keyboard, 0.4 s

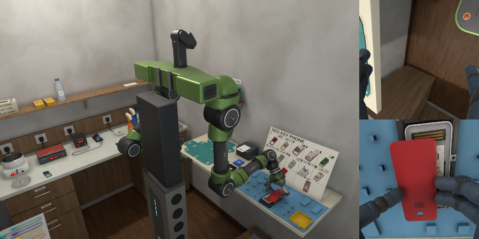R 492 997 1093, 3 100 -3, -59 4 80, 38, tips 0 -28 129, 12 27 131, -12 27 130. L -32 980 1382, 33 89 30, -66 45 -60, 126, tips 0 75 145, 12 -74 147, -12 -74 147. Base. Camera 1931, -2 41 91, 100 6 0

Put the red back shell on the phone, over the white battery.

R> a10 f3 w2 q1 x15
